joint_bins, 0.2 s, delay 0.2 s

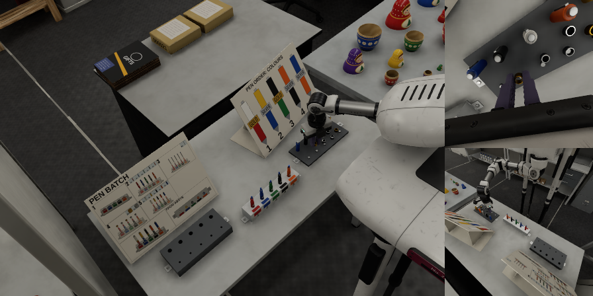R joints 88 86 -97 115 -97 85 -134, 621 -230 54, 0 -1 -100, -33 -95 1, 14. Torso joints 659. Base. Camera -41 640 1362, 54 -35 -77, -66 -74 -13

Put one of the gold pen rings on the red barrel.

120 134 138 142 138 133 146 0 128 128 128 128
